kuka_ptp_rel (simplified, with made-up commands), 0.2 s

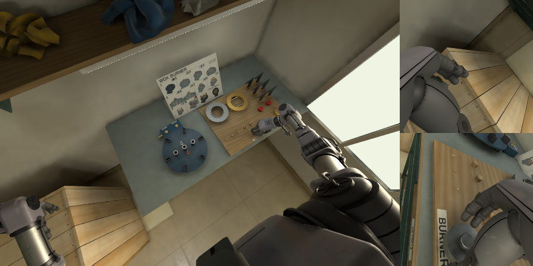R joints 3 43 47 90 -70 -108, 299 -552 42, 0 0 -100, 50 87 0, 61, tips 15 9 125, 24 85 126, 5 85 125, -11 40 66, -27 37 60. L joints 12 37 99 23 -105 0, 410 524 292, -54 21 -81, -84 -13 52, 96, tips 15 12 123, 26 -105 124, 5 -106 125, -16 -106 122, -40 -102 103. Torso joints 786. Base. Camera 208 -29 943, 31 -19 -93, -53 -85 0

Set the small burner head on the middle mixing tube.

R: GRIP(52.2)
R: SET_thumb({thumb_x -0.1, thumb_y 5.3, thumb_z 0.0})
R: SET_index({index_x -0.2, index_y -3.2, index_z 0.0})
R: SET_middle({middle_x 0.0, middle_y -4.5, middle_z 0.0})
